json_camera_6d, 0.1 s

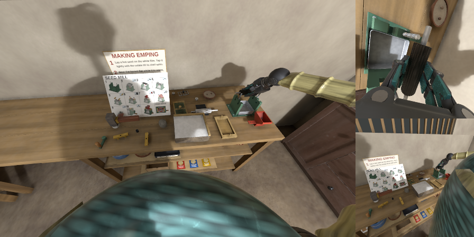R 497 -187 829, -6 10 99, -8 -99 9, 37. Camera 675, 0 -64 -77
{"arm": {"position": [0.497, -0.187, 0.829], "rotation": [-0.995, 0.077, -0.070, -0.084, -0.992, 0.093], "gripper": 0.037}}

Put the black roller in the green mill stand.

{"arm": {"position": [0.497, -0.184, 0.829], "rotation": [-0.995, 0.077, -0.070, -0.083, -0.992, 0.091], "gripper": 0.027}}
